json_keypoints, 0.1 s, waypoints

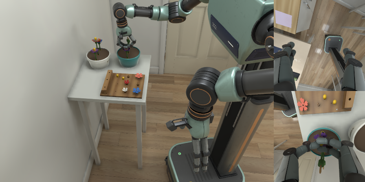R 432 -471 149, -12 3 -99, 94 -31 -13, 0, tips 0 -8 129, 12 1 127, -12 1 127. L 370 363 336, 0 0 -100, 0 -100 0, 126, tips 0 75 145, 12 -74 147, -12 -74 147. Base. Camera 586 713 931, -12 -71 -69, -98 19 -2
{"right": {"points": [446.6, -475.0, 268.0, 422.2, -468.0, 150.3, 441.0, -474.1, 147.8], "thumb": [0.0, -7.7, 128.9], "index": [11.5, 1.4, 127.2], "middle": [-11.5, 1.2, 127.0]}, "left": {"points": [369.6, 363.0, 456.2, 369.5, 289.6, 336.4, 369.6, 435.7, 336.0], "thumb": [0.0, 75.1, 145.4], "index": [11.5, -74.1, 146.5], "middle": [-11.5, -74.1, 146.5]}, "base": [0.0, 0.0, 0.000]}

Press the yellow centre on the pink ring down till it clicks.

{"right": {"points": [443.8, -475.8, 250.5, 419.0, -468.2, 132.9, 438.6, -474.6, 130.2], "thumb": [0.0, -7.2, 129.7], "index": [11.5, 3.0, 129.6], "middle": [-11.5, 4.4, 130.5]}, "left": {"points": [370.9, 361.9, 456.4, 370.8, 288.8, 336.4, 370.8, 434.9, 336.3]}, "base": [-0.1, -0.2, 0.000]}
